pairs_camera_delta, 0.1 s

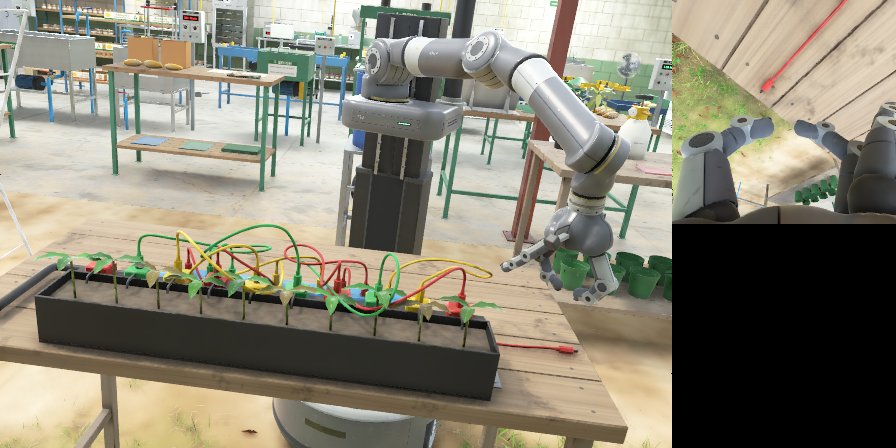R 441 131 1099, -1 90 43, -59 -35 73, 24, tips 0 -25 158, 30 122 159, 0 23 160, -30 125 157. Base. Camera 572, 9 -94 -34

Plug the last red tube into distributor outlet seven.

position x=-4 y=+8 z=-6 rotation rx=-0.1 ry=+8.6 rz=+1.9 grip=+1 thumb thumb_x=+0 thumb_y=+0 thumb_z=+0 index index_x=+0 index_y=+3 index_z=-3 middle middle_x=+0 middle_y=+0 middle_z=+0 ring ring_x=+0 ring_y=+0 ring_z=+0 | base forward=+0 left=+0 turn_left=+0.0
